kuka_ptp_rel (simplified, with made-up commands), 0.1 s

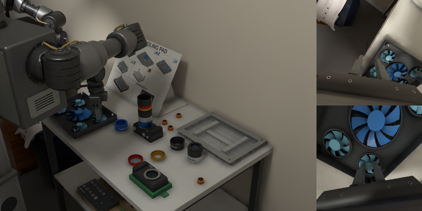R joints 87 -5 -117 93 -63 -5 62, 434 8 33, 1 0 -100, 82 57 0, 24. L joints 100 36 -123 109 -63 0 -16, 485 280 111, 0 0 -100, 6 -100 0, 35. Torso joints 777. Base. Camera -580 -1102 929, 69 53 -50, 60 -80 -3

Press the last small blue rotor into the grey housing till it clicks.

R: PTP_REL {A1 -0.05, A2 -0.03, A3 -0.03, A4 -0.10, A5 0.02, A6 0.01, A7 -0.06}
R: GRIP(0.0)
L: PTP_REL {A1 -0.06, A2 0.00, A3 -0.02, A4 -0.08, A5 0.04, A6 -0.01, A7 -0.07}
